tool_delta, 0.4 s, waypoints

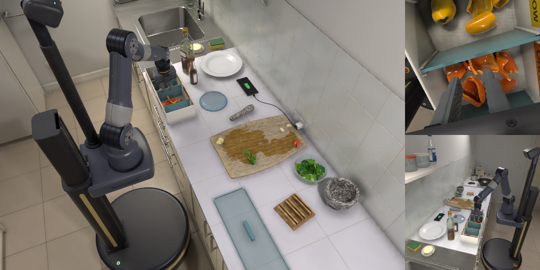R -228 1121 1254, 1 100 1, 92 -1 38, 28. Base. Camera 1226, -3 77 64, 100 4 0

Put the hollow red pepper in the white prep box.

R437555457494490489548
